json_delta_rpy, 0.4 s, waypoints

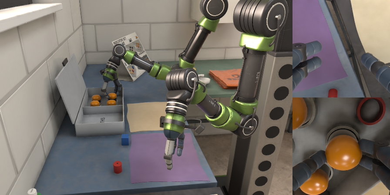R 596 -249 59, 0 0 -100, -71 -70 0, 39, tips 0 -26 144, 12 29 146, -12 29 146. L 376 397 119, 0 0 -100, 43 90 0, 52, tips 0 35 146, 12 -34 146, -12 -34 146. Base. Camera 502 1003 594, -7 -91 -41, -100 8 -1

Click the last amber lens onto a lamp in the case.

{"right": {"position": {"x": 0.0, "y": 0.1, "z": -5.9}, "rotation": {"roll": -0.3, "pitch": 0.2, "yaw": 0.0}, "grip": 0.19, "thumb": {"thumb_x": 0.0, "thumb_y": 27.8, "thumb_z": -10.9}, "index": {"index_x": 0.0, "index_y": -24.2, "index_z": -7.2}, "middle": {"middle_x": 0.0, "middle_y": -23.2, "middle_z": -7.0}}, "left": {"position": {"x": 0.0, "y": 0.1, "z": 0.0}, "grip": 0.42, "thumb": {"thumb_x": 0.0, "thumb_y": -0.1, "thumb_z": 0.0}, "index": {"index_x": 0.0, "index_y": -0.7, "index_z": 0.0}, "middle": {"middle_x": 0.0, "middle_y": 0.0, "middle_z": 0.1}}, "base": {"forward": 0.1, "left": 0.0, "turn_left": 0.0}}
